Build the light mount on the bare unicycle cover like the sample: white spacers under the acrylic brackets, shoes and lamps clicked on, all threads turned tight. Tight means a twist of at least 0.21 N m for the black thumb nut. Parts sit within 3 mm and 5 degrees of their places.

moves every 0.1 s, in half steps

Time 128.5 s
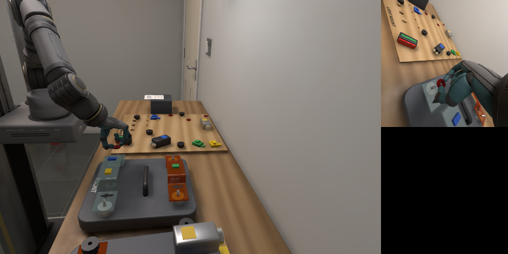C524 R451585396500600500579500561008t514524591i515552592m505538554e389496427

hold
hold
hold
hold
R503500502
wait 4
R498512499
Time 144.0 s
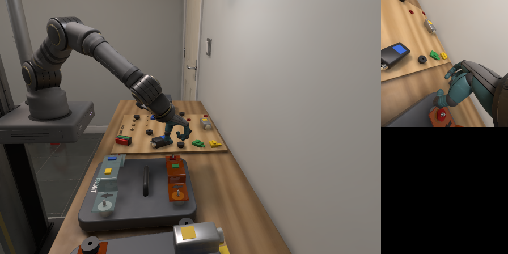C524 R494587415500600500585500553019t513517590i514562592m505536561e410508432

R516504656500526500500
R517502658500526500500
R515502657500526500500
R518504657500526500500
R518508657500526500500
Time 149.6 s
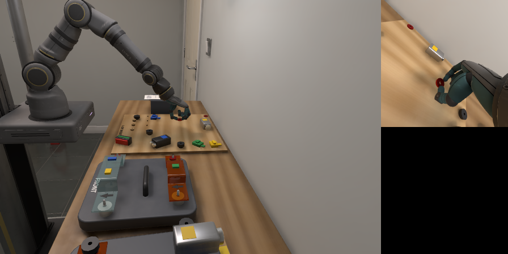C524 R493590466501600500600499502007t514524591i515552591m506537555e406495468

R452464336e457468405
R452466336502502501500
R452468336
R452470336500504500500
R454476337
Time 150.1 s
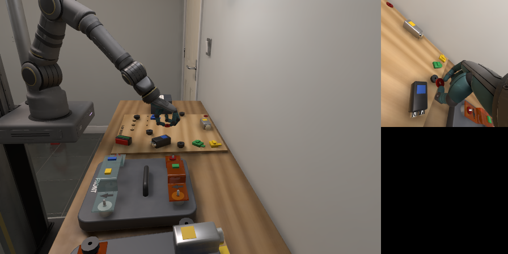C524 R483583432501600500600499500007t514524591i515552591m506537555e397490450

R454480337
R454486337499502502500
R452488336
R452490336
R452490336500502500500
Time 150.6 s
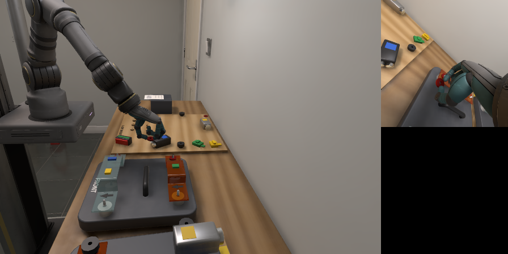C524 R473580398500600500600500499007t514524591i515552591m506537555e394492438

R453490338500504500500
R453488338
R453486338
R453490338
R454502341498502499500
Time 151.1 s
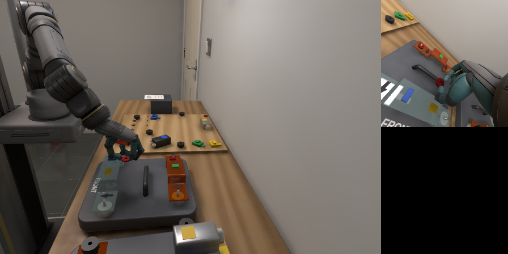C524 R463578365500600501600500498007t514524591i515552591m506537555e394501423

R459520360
R467540390
R480542429500502500500
R490530465
R498512487
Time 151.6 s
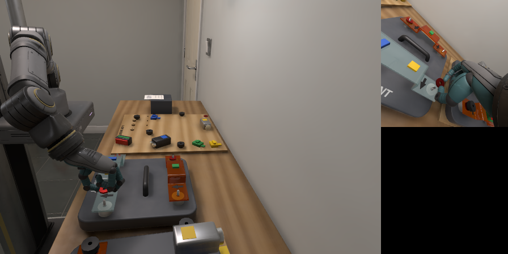C524 R458584346500600501600500496007t514524591i515552591m506537555e395517410

hold
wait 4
R503498504
hold
hold
hold
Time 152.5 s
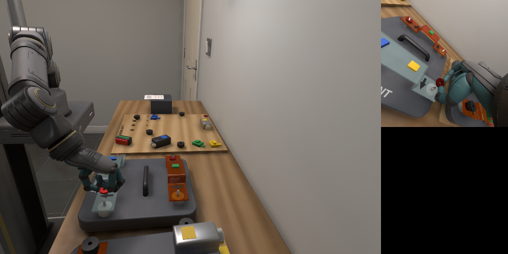C524 R458584347500600500600500496007t514524591i515552591m506537555e395517410

hold
R497512496
R495524493
R495532493
R497528496
R500522500
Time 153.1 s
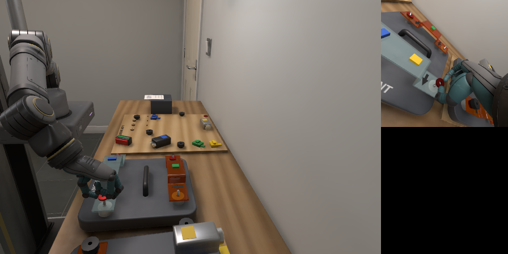C524 R457589345500600500600500496007t514524591i515552591m506537555e395519409

R501518503
hold
hold
hold
hold
R502504501
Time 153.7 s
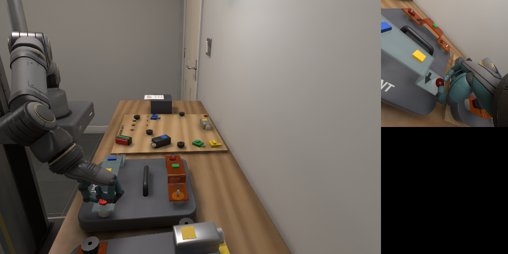C524 R457591346500600500600500496007t514524591i515552591m506537555e395520409

R502508501
R502512501
R500510500
hold
hold
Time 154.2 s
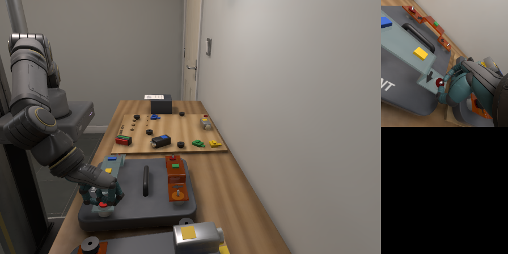C524 R457593345500600500600500496007t514524591i515552591m506537555e395521408

hold
Rt501503498i500497499m500501499
R502498501t500501500i500499500m500500499
Rt500499500i500501500m500499500
R502492501t499498500m500499501
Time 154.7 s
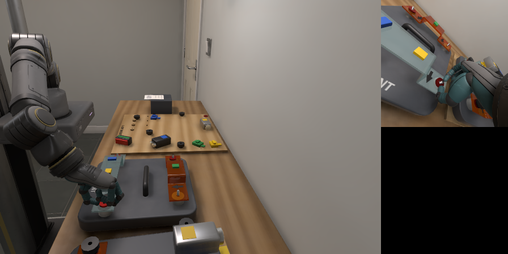C524 R457593345500600500600500496007t515524591i515552592m506537554e395521408

R501462503t500497500i500503500
R499426502t499493500i499509500m500500504
R499398502i499509500m500500505
R500392500m500500505
R502422501t500499500m500501504
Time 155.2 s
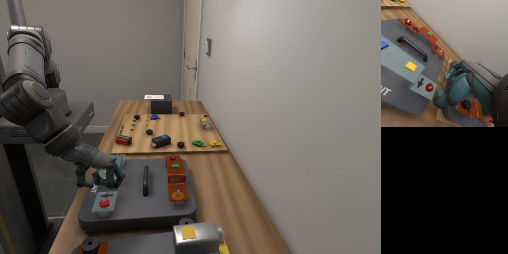C524 R457579346500600500600500496019t514517591i514561591m506536560e394515411

R502458501
hold
hold
R500498500
hold
B500504500
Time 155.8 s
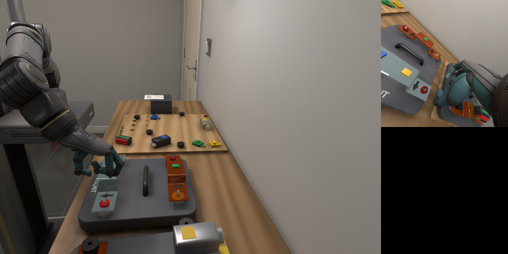C524 R457574346500600500600500496020t514517591i514562591m506537562e394514411

B500514500
B500530500
B500545501
B500556501
B500561501
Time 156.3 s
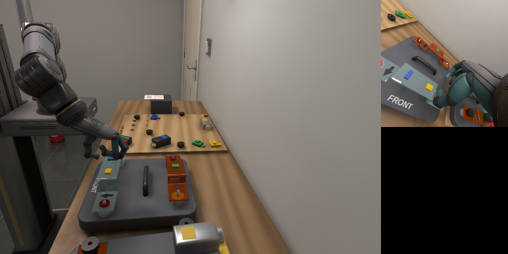C524 R455574365500600500600500496020t514517591i514562591m506537562e392514428

B500562500
B499558500
B499549500
B500536501
B500521501
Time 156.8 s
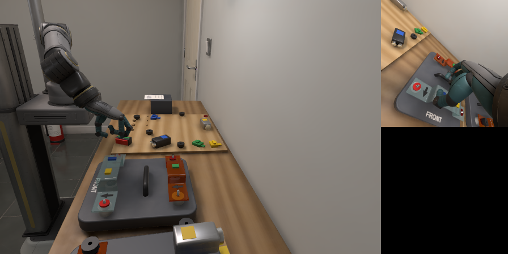C524 R451573390500600500600500497020t514517591i514562591m506537562e388514454

hold
R502502497500500500500
hold
R502500501
hold
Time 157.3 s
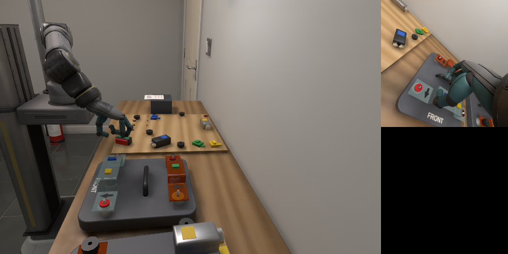C524 R451574390500600500600500497020t514517591i514562591m506537562e388514456

hold
hold
R512498520500504500500
R525496541502508501500
R547492579503514499500
R565492610504520500500
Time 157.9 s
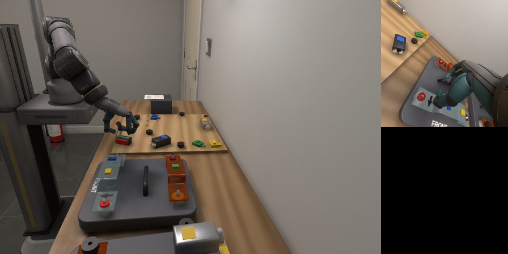C524 R456573398500600501600500491020t514517591i514562591m506537562e389510459

R576492634505524498500
R580494643507526499500
R581496646507526499500
R584500645507526499500
R584504645505526498500
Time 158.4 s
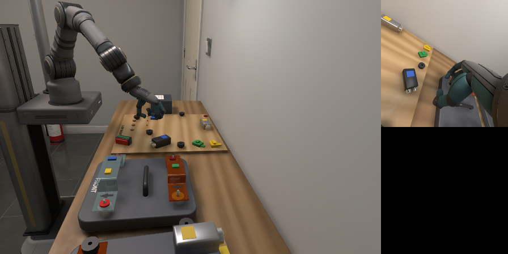C524 R472573427501600506596500473020t514517591i514562591m506537562e392497477

R584508645505526498500
R584512645506526497500
R584518645506526497500
R584522645506526497500
R583528647506526497500
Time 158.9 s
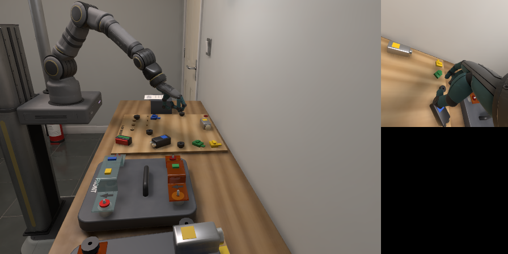C524 R490576457504599509590500456020t514517591i514562591m506537562e399496493

R583534647506528497500
R583538647506528497500
R584542645505528496500
R583546647505526496500
R583548647505526496500
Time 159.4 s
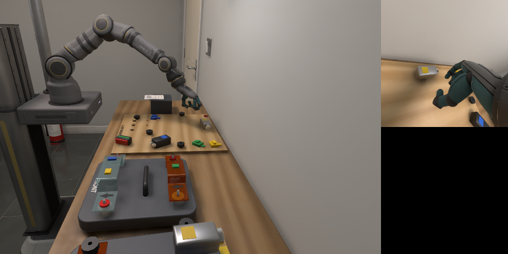C524 R507584487508599512579500439020t514517591i514562591m506537562e410506515

R584548645506526494500
R583548643506528494500
R579548638504526493500
R564550616503522495500
R546546585502514497500
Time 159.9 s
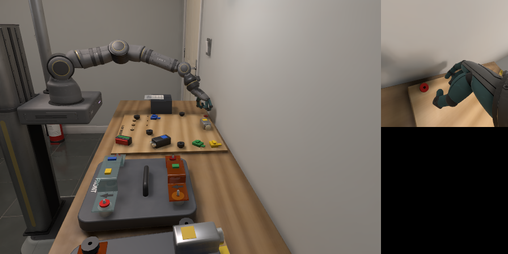C524 R523595515514598512567500426020t514517591i514562591m506537562e419531529

R526534549504508497500
hold
hold
hold
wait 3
R499498497
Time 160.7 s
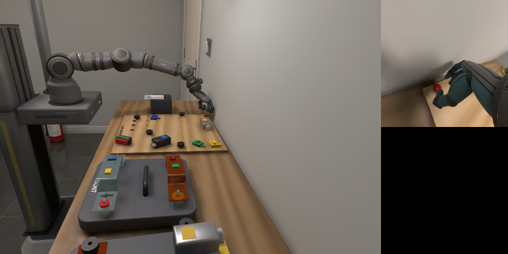C524 R525598519515598513566500424020t514517591i514562591m506537562e421540527

hold
R497498496
hold
hold
hold
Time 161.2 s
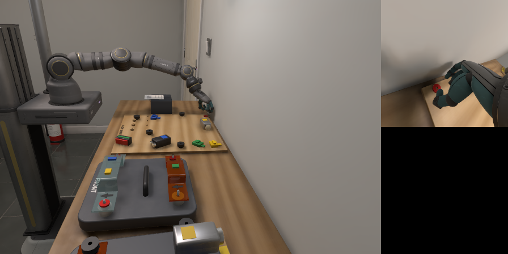C524 R525598519515598513566500424020t514517591i514562591m506537562e421539527

hold
R500516500
R502532501498500499500
R502542501
R501536498
R499524497
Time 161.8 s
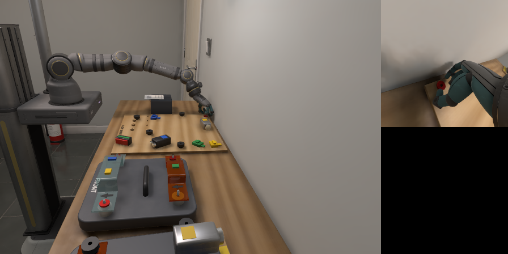C524 R525603519515598513566500425020t514517591i514562591m506537562e422543527

hold
hold
hold
Rt500503500i500497500
Rt500505500i500495500
hold
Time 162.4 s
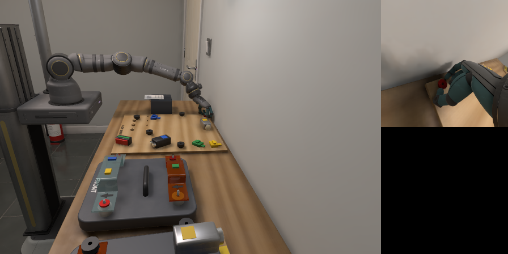C524 R525605519515598513566500424017t514519590i514559591m506537562e422544527

Ri500495500
Ri500495500
Rt500502500i500495500
Rt500502500i500495500
Rt501503500i501495500
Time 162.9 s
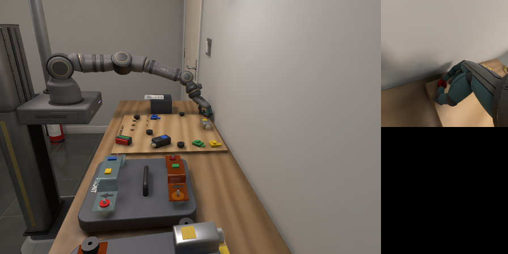C524 R525605519515598513566500424009t514522590i515552592m506537562e422544527

Rt500500499i500499500
Rt500502499i500498498m500500499
R500500500t500503499i500498498m500500497
R500494500t500504499i501496498
R501482498m500500497
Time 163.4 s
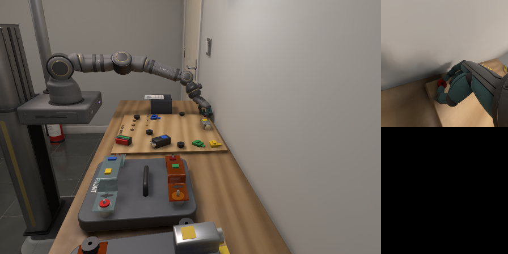C524 R525604519515598513566500424008t515524590i515552591m506537559e422544527

R501458498t500502499i501497499m500500497
R498434499t500501499i500497499
R489416499
R480416495
R480438495
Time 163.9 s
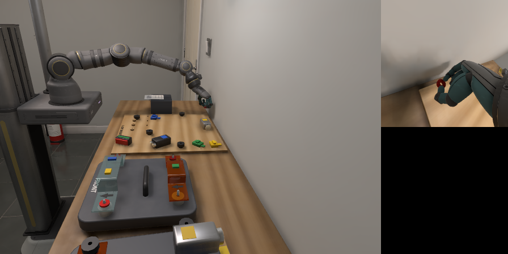C524 R523591519515598513566500424008t515524590i515552592m506537557e420535529

R486466497
hold
hold
hold
B500499500
B500494500
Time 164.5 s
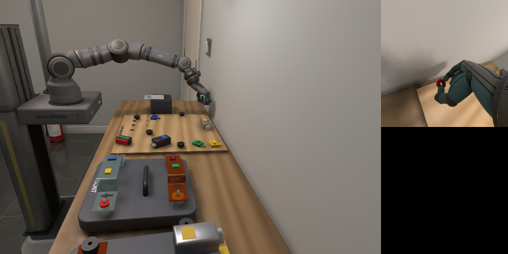C524 R522588519515598513566499424008t515524590i515552592m506537557e418531530

B500484500
B500471500
B500458499
B499448499
B499440499
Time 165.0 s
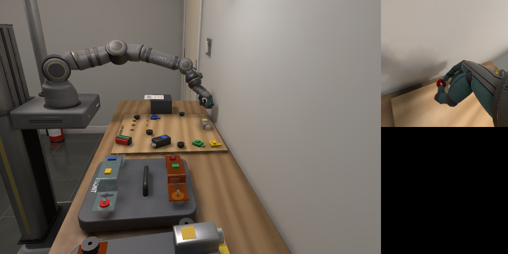C524 R524588503515598513565499424008t515524590i515552592m506537557e420531515

B499434499
B500430499
B500429499
B500430499
B499434499
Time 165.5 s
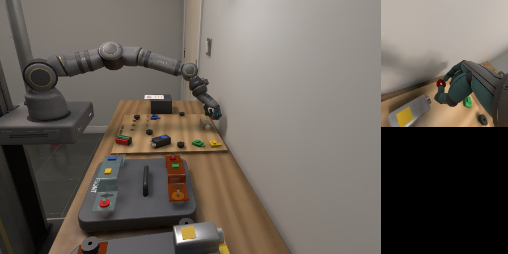C524 R529588468515598513565500424008t515524590i515552592m506537557e425531480

B499440500
B499449500
B500459500
B500470499
B500483499
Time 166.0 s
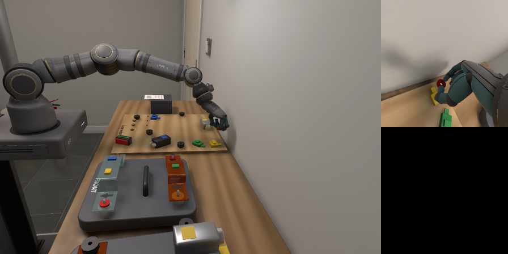C524 R532588443515598513565500424008t515524590i515552592m506537557e428531456

hold
hold
hold
hold
hold
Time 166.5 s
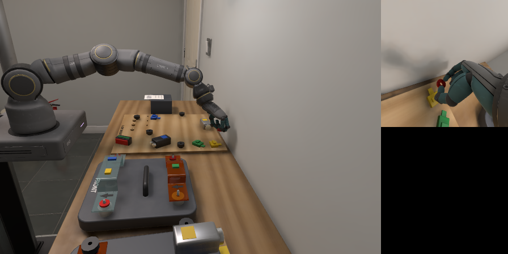C524 R532588442515598512565499424008t515524590i515552592m506537557e428531455

R493490480500496500500
R483480456500494500500
R467472415500488500500
R454470382500482500500
R442470358500478500500
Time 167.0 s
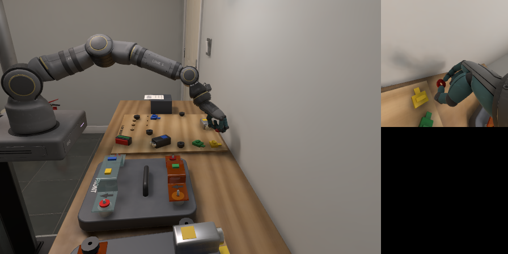C524 R528585431515598513569499428008t515524590i515552592m506537557e425521453

R438472349500476500500
R436476345502474501500
R437480346502474501500i501496499
R437488346500474500500t500502499
R437494346500474500500
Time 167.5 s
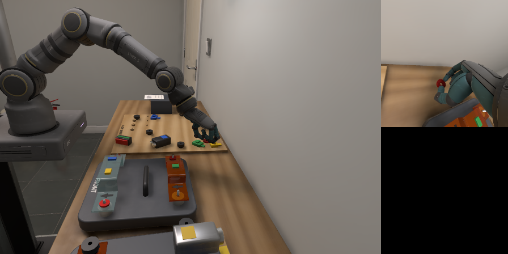C524 R515580400512598517581500441008t515524590i515552592m506537557e419504431

R438504344499474502500t499501499i500497498
R438508344499474502500
R440514345500476500500
R442516350500476500500
R450518376500480500500
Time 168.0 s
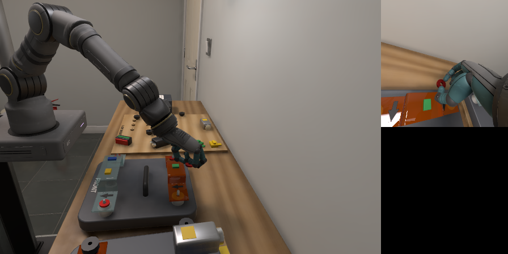C524 R502582369508598518590500457008t514524590i515552592m506537557e413504405

R462518408500486500500
R478514449
hold
hold
R500500500500500500500
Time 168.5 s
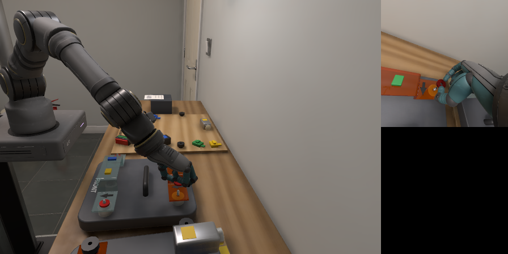C524 R497585357507598519593500462008t514524590i515552592m506537557e410508397

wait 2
R499512502
R499524502
R499532502
R502528501
R502522501
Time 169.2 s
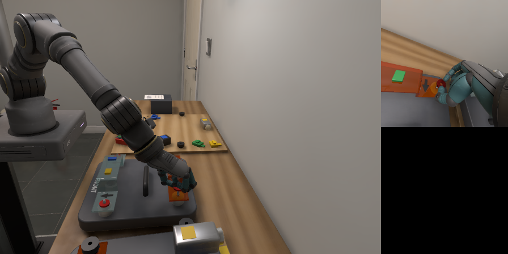C524 R497589357507598519593500462008t514524590i515552592m506537557e411509396

R502516501
R500510500
hold
hold
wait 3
R501500503
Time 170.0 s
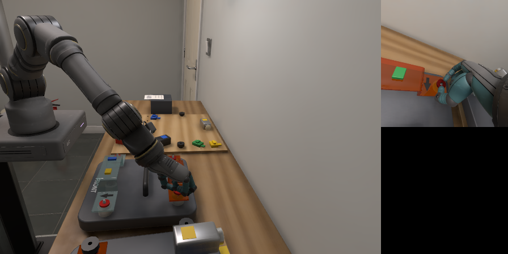C524 R497591357507598519593500462008t514524590i515552592m506537557e411510395

hold
hold
hold
R499506502
R501510503
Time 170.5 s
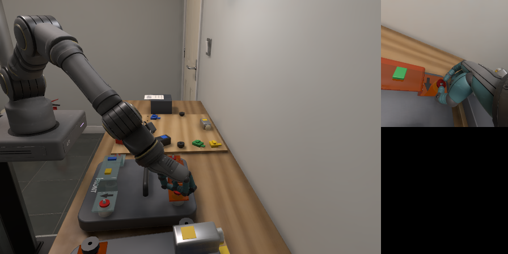C524 R497592357507598519593500462008t514524590i515552592m506537557e411510395

R501512503
R502510501
hold
R500504500
hold
hold
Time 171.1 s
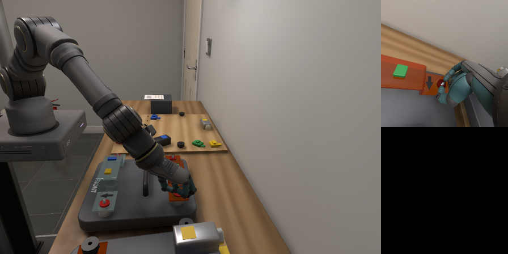C524 R497593357507598519593500462008t514524590i515552591m506537557e412511395

R500500500i500498500
Rt500501500i500499500
Rt500499500i500501500
R500494500t500498500
R500468500t500497500i500502500
R500442500t499495500i499506500m500500501
R500442500t500495500i499508500m500500503
Rt500497500m500500504
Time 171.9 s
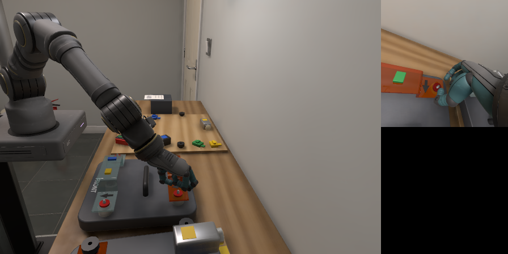C524 R497586357507598519593500462016t513519590i514558591m506537558e410508397

R501488503m500500504
hold
hold
Rm500500501
Rt500499501i500501502m500500501
Rt501496507i500507508m499500510
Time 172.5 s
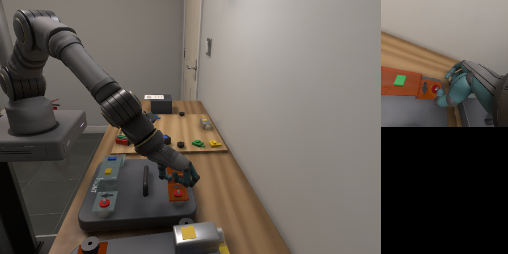C524 R497585357507598519593500462020t513517591i514562593m506537562e410507397

Rt501486513i501517513m498509528
Rt501477512i503523510m499533540
Rt501476506i506519504m500551532
Rt498485500m501541515
Rt498493499i504504500m502526502
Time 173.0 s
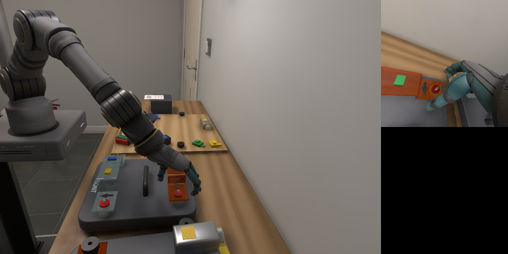C524 R497585357507598519593500462080t514491604i519588604m505583605e410507397

hold
hold
R501496503500498500500t500503501i500498501m500499500
R500478521497494501500t500510501i500491501m500492500
R500458546497490501500t500511501i500488501m500487500
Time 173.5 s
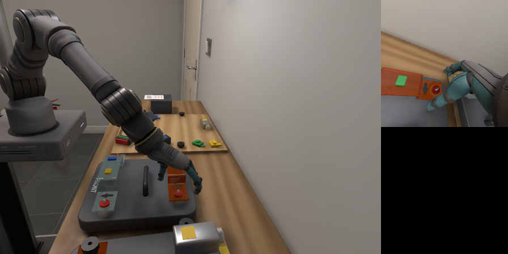C524 R497583359507598518593500464076t513495605i520583606m505584605e410507397

R500456590495480502500t500512500i500488500m500488500
R500468626492474502500t500511500i500490500m500488500
R501488654489466503500t500509500i500494500
R501504666489464503500i500497500m500496500
R500522667487462502500t500502500
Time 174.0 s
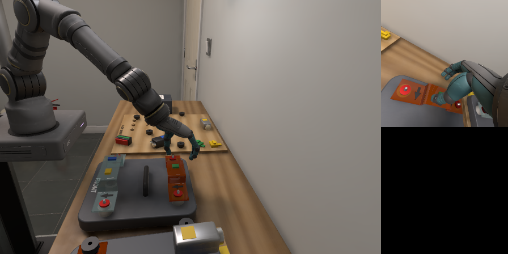C524 R497579386502599513599500483050t513509605i520571606m505571605e406497407

R499536669487464502500t500504500i500496500m500496500
R498544668487464502500t500503500i500496500
R498544668487464502500t500501500i500499500m500499500
R499542666488462500500t500505500i500498500m500498500
R498542659489464499500t500501500m500499500
